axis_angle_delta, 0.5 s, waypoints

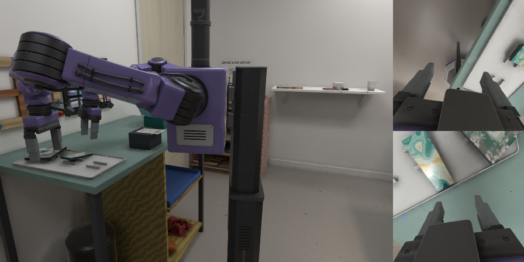R 557 -135 86, 14 5 -99, 87 -48 10, 62. L 527 160 111, 0 -1 -100, 1 -100 1, 94. Base. Camera -59 860 383, 14 -96 -26, -99 -14 0

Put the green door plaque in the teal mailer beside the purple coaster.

right position: 0.0 6.9 -0.6; rotation: -0.01 -0.14 0.99 15.1
left rotation: 0.71 0.70 -0.07 0.4
base: 0.0 0.0 0.0
